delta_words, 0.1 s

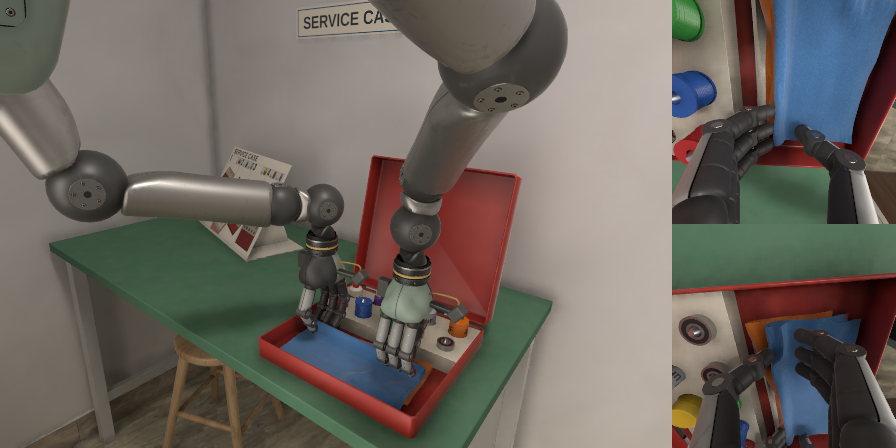R 129 435 608, 1 100 0, -59 0 -80, 23, tips 0 -21 145, 23 20 147, 0 20 146, -23 20 147. L -20 435 717, -1 100 0, -60 0 -80, 24, tips 0 21 145, 23 -19 146, 0 -20 147, -23 -20 146. Base. Camera 481, 1 31 95, 100 -2 0

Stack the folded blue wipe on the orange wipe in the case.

R left 1 up 8 near 1 open 1t500500500i500500500m500500500r500500500 L left 1 up 8 near 2 open 1t500501500i500500500m500500500r500500500 B500500500
